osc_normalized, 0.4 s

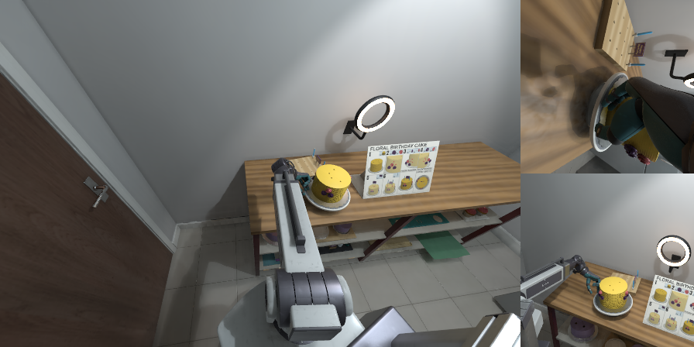R 434 -361 926, -66 -21 -72, 50 -84 -20, 35, tips 15 22 122, 23 72 123, 7 73 123, -9 31 78, -18 32 70. Base. Camera 25 132 1655, 62 -33 -71, -47 -88 0

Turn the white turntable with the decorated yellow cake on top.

[0.038, -0.023, -0.008, -0.013, 0.004, -0.042, 0.23, 0.000, 0.000, 0.000, -0.003, -0.002, -0.006, 0.000, 0.000, 0.000, 0.000, 0.000, 0.000, 0.000, 0.000, 0.000, 0.000, 0.000, 0.000]
